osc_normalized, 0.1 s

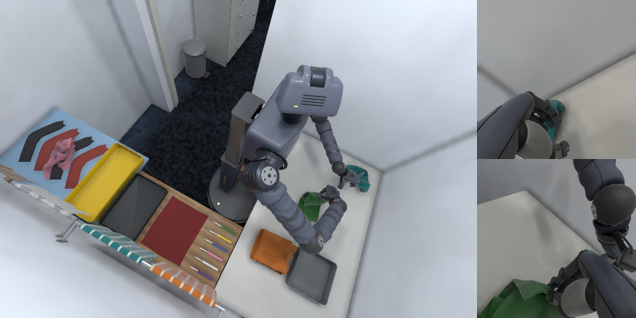R 447 66 917, 0 0 -100, -11 99 0, 0, tips 17 38 124, 22 52 126, 4 48 125, -13 47 122, -27 49 109. L 574 232 887, 24 8 -97, -92 -31 -26, 28, tips 15 -25 125, 21 -69 125, 4 -68 125, -12 -68 122, -27 -71 109. Base. Camera 48 -497 2085, -10 38 -92, 85 51 12

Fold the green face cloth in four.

[-0.003, 0.035, -0.018, 0.000, 0.001, 0.005, 1.00, 0.000, 0.000, 0.000, 0.000, 0.000, 0.000, 0.000, 0.000, 0.000, 0.000, 0.000, 0.000, 0.000, 0.000, 0.000, 0.000, 0.000, 0.000, 0.000, 0.000, 0.000, 0.41, 0.000, 0.000, 0.000, 0.000, 0.000, 0.000, 0.000, 0.000, 0.000, 0.000, 0.000, 0.000, 0.000, 0.000, 0.000, 0.000, 0.000, 0.000]
